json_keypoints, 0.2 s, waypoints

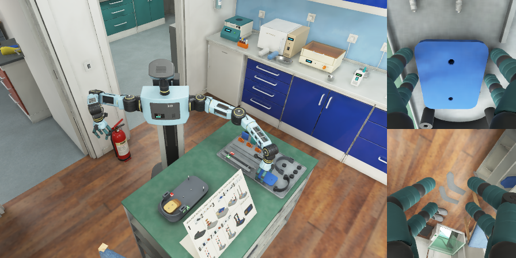R 252 -399 175, 0 0 -100, 26 97 0, 37, tips 19 -26 131, 19 27 131, -19 27 131, -19 -27 131. L 464 631 23, 0 0 -100, -72 70 1, 91, tips 19 54 131, 19 -53 131, -19 -53 131, -19 53 131. Base. Camera 1458 184 1314, -74 0 -67, 1 100 -1
{"right": {"points": [252.1, -399.3, 294.8, 244.5, -426.9, 174.9, 259.3, -371.8, 174.8], "thumb": [18.6, -26.5, 130.7], "index": [18.6, 26.7, 131.4], "middle": [-18.6, 26.7, 131.4], "ring": [-18.6, -26.8, 131.4]}, "left": {"points": [464.2, 630.8, 142.8, 424.2, 670.1, 23.1, 503.5, 592.6, 22.5], "thumb": [18.8, 53.7, 131.2], "index": [18.6, -53.4, 130.9], "middle": [-18.6, -53.4, 130.9], "ring": [-18.6, 53.4, 130.9]}, "base": [0.0, 0.0, 0.000]}

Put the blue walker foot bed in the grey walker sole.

{"right": {"points": [252.1, -399.3, 294.9, 244.4, -426.9, 174.9, 259.3, -371.5, 174.9], "thumb": [18.6, -27.4, 131.2], "ring": [-18.6, -26.7, 131.4]}, "left": {"points": [464.2, 630.8, 142.9, 430.9, 663.7, 23.2, 496.8, 599.2, 22.7], "thumb": [18.8, 41.7, 131.2], "index": [18.6, -40.4, 130.9], "middle": [-18.6, -40.4, 130.9], "ring": [-18.6, 41.4, 130.9]}}
